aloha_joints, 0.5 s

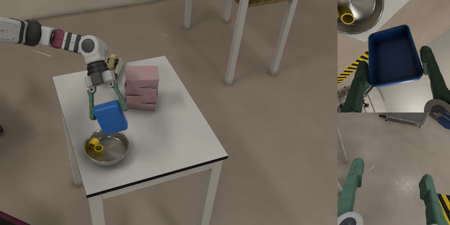R joints -12 30 93 -89 30 -69, 449 -267 135, 84 40 -37, 44 -90 2, 100. L joints 4 57 83 -83 60 95, 462 345 196, 54 -51 -66, 83 46 33, 90. Torso joints 728. Camera 962 -435 1071, -26 68 -69, 91 40 5
[0.062, 0.999, 1.453, -1.447, 1.043, 1.656, 0.90, -0.204, 0.531, 1.630, -1.557, 0.515, -1.200, 1.00, 0.728]

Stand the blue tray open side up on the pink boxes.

[0.123, 1.211, 1.496, -1.556, 1.157, 1.599, 0.82, -0.204, 0.532, 1.630, -1.557, 0.515, -1.199, 1.00, 0.728]
